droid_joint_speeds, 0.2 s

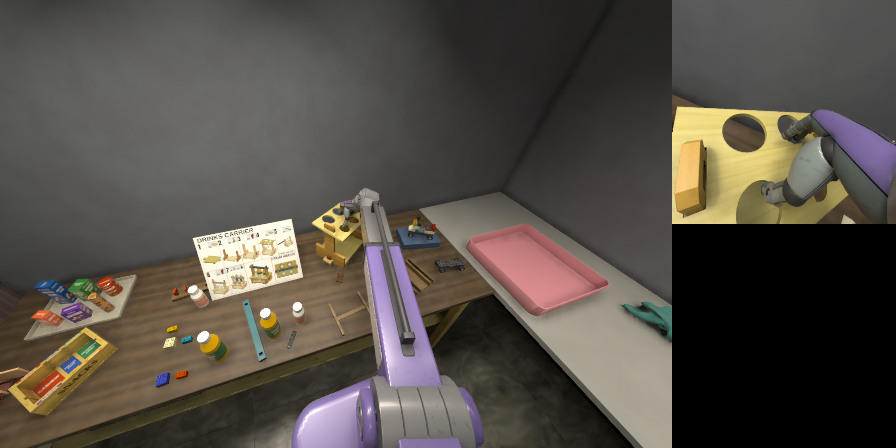R joints 17 89 157 25 -56 -14, 774 -130 206, 2 29 -96, 100 -10 -1, 62, tips 16 9 123, 24 86 123, 7 86 123, -8 29 64, -17 31 56. Torso joints 691. Base. Camera 35 144 897, 70 -23 -67, -31 -95 0

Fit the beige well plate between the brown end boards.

[0.01, -0.21, 0.010, 0.10, 0.20, -0.13, 0.50, 0.000, 0.000, 0.000, 0.000, 0.000, 0.000, 0.000, 0.000, 0.000, 0.000, 0.000, 0.000, 0.000, 0.000, 0.000, 0.000, 0.000, 0.000, 0.00]
